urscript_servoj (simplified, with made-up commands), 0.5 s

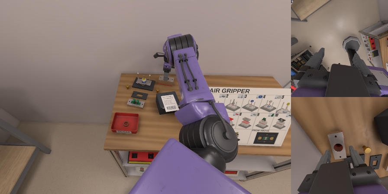R joints 114 42 -30 51 35 -69 117, 439 -697 73, 0 0 -100, -42 91 0, 62. L joints 170 -8 -42 82 53 -118 1, 403 426 510, 0 0 -100, 0 -100 0, 94. Torso joints 808. Base. Head -50 49. Camera 99 -61 670, 42 -50 -76, -77 -64 0
right: servoj([1.9861, 0.7273, -0.5305, 0.8845, 0.6040, -1.2010, 2.0475])
right: rq_move(88)
left: servoj([2.9625, -0.1463, -0.7271, 1.4248, 0.9260, -2.0633, 0.0110])
left: rq_move(0)
set_torso([0.808])
set_base([0.000, 0.000, 0.0000])
set_head([-0.8777, 0.8638])

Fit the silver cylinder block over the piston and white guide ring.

right: servoj([1.9135, 0.7519, -0.4920, 0.8287, 0.6137, -1.1937, 2.0398])
set_base([0.000, 0.000, 0.0001])
set_head([-0.8753, 0.8638])
